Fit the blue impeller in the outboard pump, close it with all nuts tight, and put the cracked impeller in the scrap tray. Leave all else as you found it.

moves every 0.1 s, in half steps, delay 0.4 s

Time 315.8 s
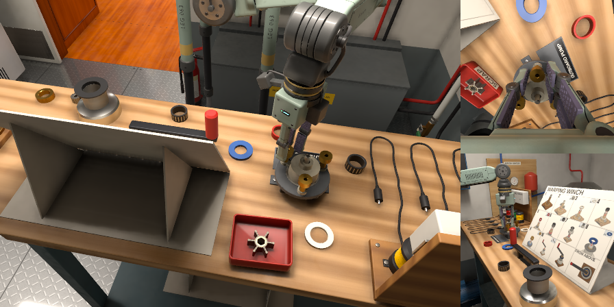C550 R532621356500600500558500582031e575573435

R500500500500392500500e502504501
R500500500500392500500e503508499
R500500500500390500500
R500500500500390500500e500500500
R500500500500390500500e500500500
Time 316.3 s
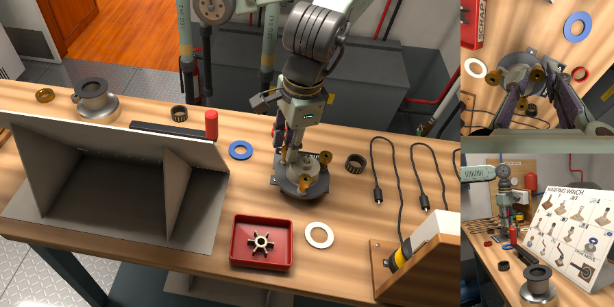C550 R532621356500600500458500591031e573567436

R500502500500394500500e503508499
R500500500500390500500e502502501
R500498500500392500500
R500500500500392500500e500500500
R500500500500392500500e500502500
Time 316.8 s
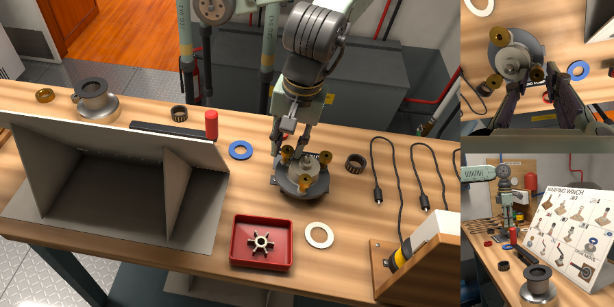C550 R532621356500600500401500517031e573568436

R500502500500392500500e503510499
R502498501500396500500e503506499
R500500500500424500500
R500500500500454500500
R500500500500482500500
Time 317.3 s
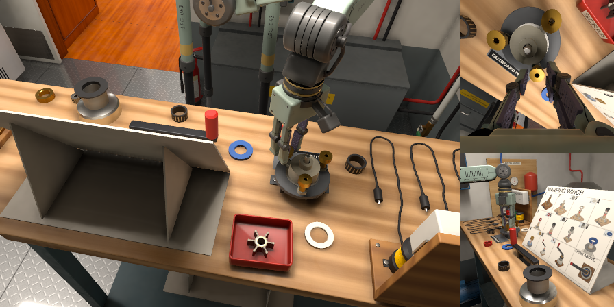C550 R532621356500600500429500430031e573568436

R500500500
R500500500500500500500
hold
R500500500500500500470
hold
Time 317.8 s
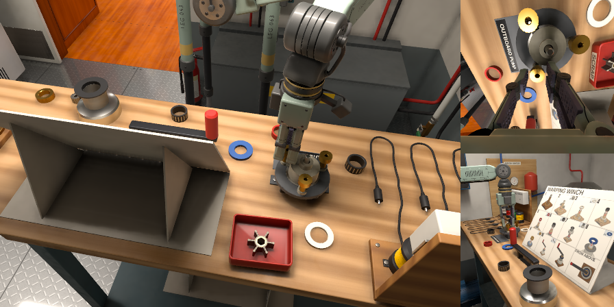C550 R532621356500600500469500405031e573567436

R500500500500502500500
R500500500500508500500
R499500497500520500500
R499500497500554500500
R499500497500590500500
R499500497500610500500
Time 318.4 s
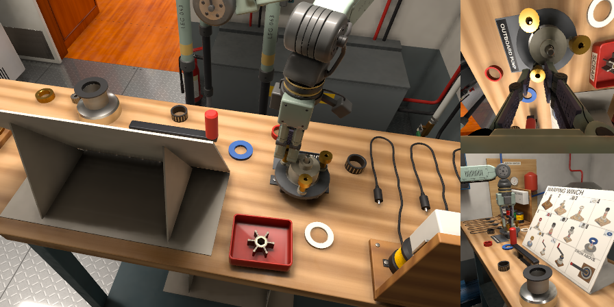C550 R532621356500600500468500405023e573567436

R499500497500618500500
R498500499499618502500
R498500499499616502500
R498500499499618502500e503510499
R498500499499616502500
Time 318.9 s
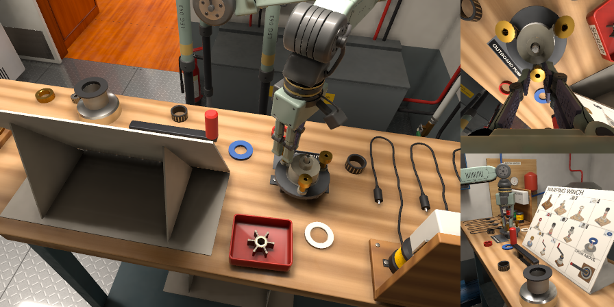C550 R532621356500600501417501444022e575574434

R498500499499618502500e501506498
R498500499500616500500e499496502
R498500499500614500500
R498500499500616500500e501506498
R499498502500616500500e499494502
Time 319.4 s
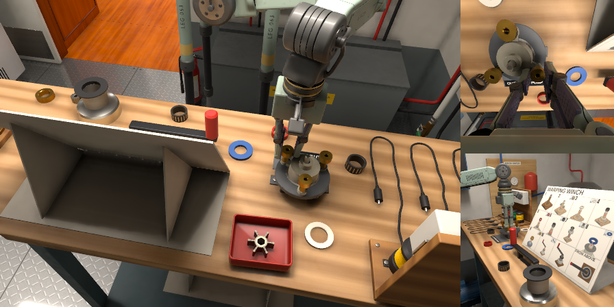C550 R532621356500600500409500541022e576577433

R499498502500616500500
R499500502500618500500e501506498
R500500500502614501500e498496499
R501500498502598501500
R503500499500576500500
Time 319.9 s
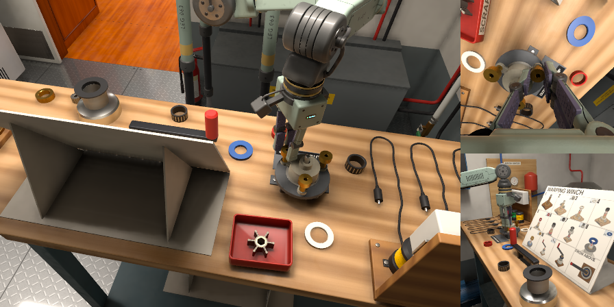C550 R532621356500600499485501599023e576577434

R500500500500564500500e503510499
R499500502498560499500e499490504
R500500500500558500500e496480505
R500500500500552500500
R502500501501532498500
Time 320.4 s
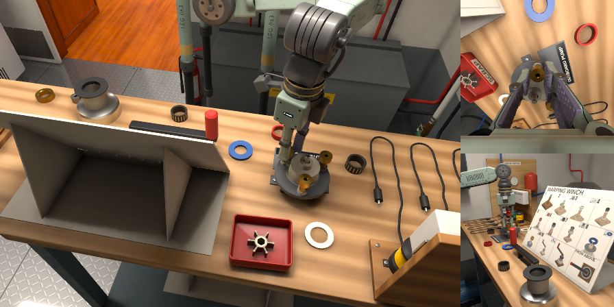C550 R532621356500600500563500578023e576578433

hold
R501500498
hold
R501500498500504500500
R501500498500516500500
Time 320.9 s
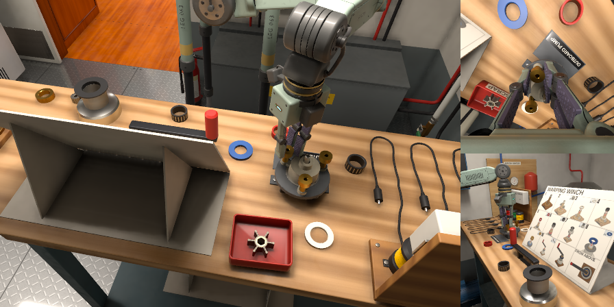C550 R532621356500600500588500548022e575577434

R501500498500528500500
R501500498500524500500
hold
hold
R501500498498504499510
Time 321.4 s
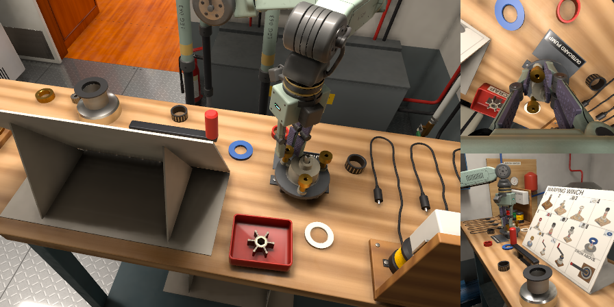C550 R532621356500600500592500540023e576577433

R500500500500502500507
hold
hold
hold
hold
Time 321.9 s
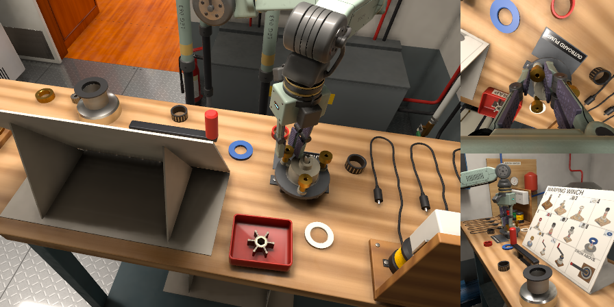C550 R532621356500600500594500534025e576578433

R500492500
R500480500498498499500
R500466500498492499500
R502456501496480499540
R502454501489456496540
R504460501482430496540
R506464502475408500540e498454546
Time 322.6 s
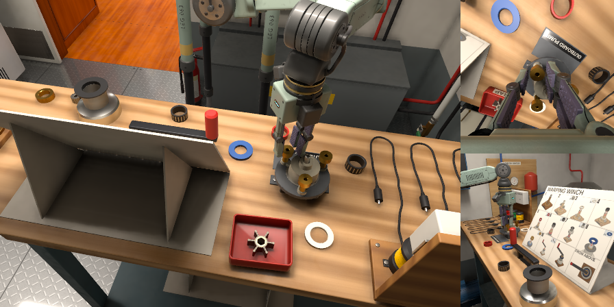C550 R532619356500600500594500535030e575576433

R508470501472398503537
R506472500468394509500e505484542
R506470500467392512500e507496536
R506470500463392517500e511510531
R508470501462396521500e511510531
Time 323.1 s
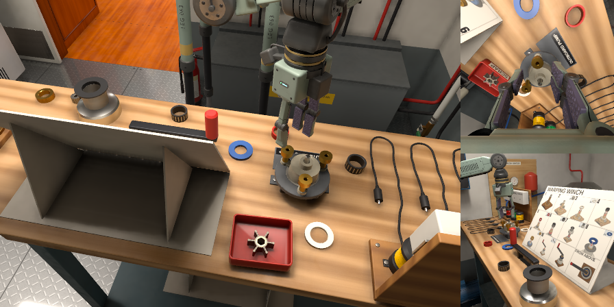C550 R533609356505599487562507578056e574566442

R506472502460400527500e508506534
R506472500458400533500
R506470500457402536500
R506470502455404540500e511516525
R506470502452406545500e515532518
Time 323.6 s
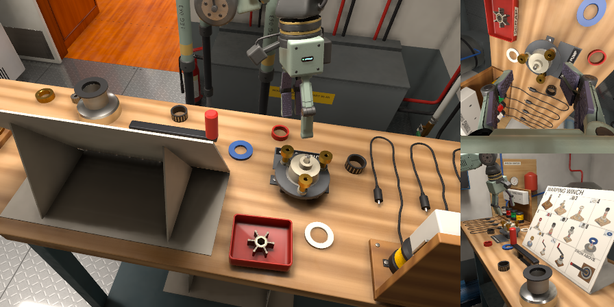C550 R535601356514593465473538589080e577566451

R506472500450410549500
R508472501452416552500
R506472502455426548500
R504480501464444539500
R502488501477466526500
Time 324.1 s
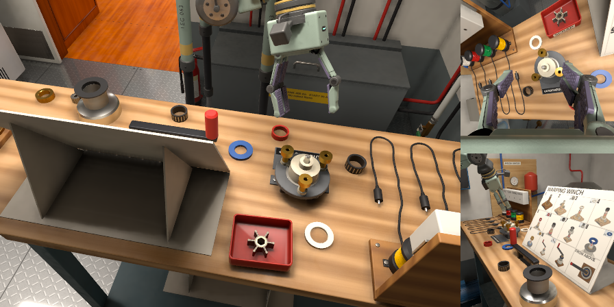C550 R536593356521581445409537519080e579569458

R501494498487484515500
hold
R500500500500498500500
hold
hold
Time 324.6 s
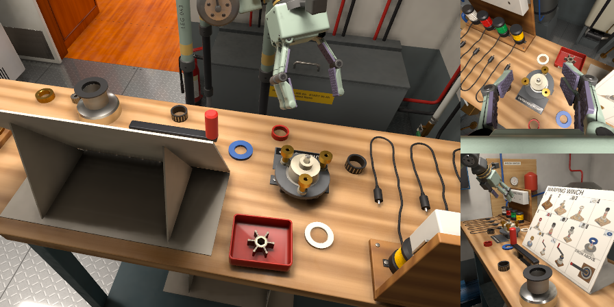C550 R537588357526570434407501464080e580571462

hold
hold
hold
hold
hold
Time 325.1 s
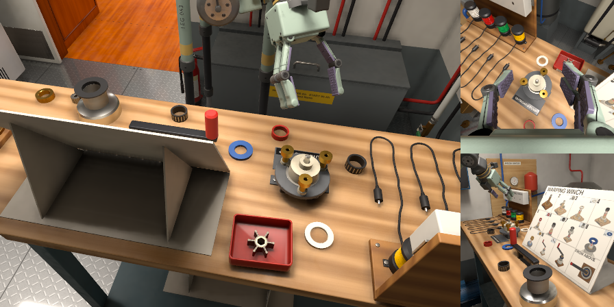C550 R537588357527570433407500463080e580571461

hold
hold
hold
hold
hold
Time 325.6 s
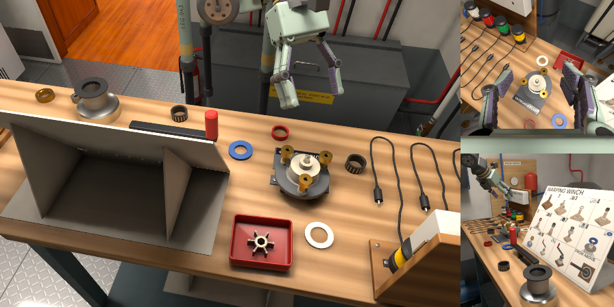C550 R537588357527570434407500463080e580571461

hold
hold
hold
hold
hold
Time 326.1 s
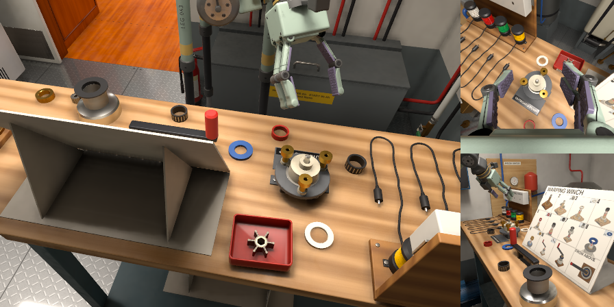C550 R537588357527570434407500463080e580571461

done
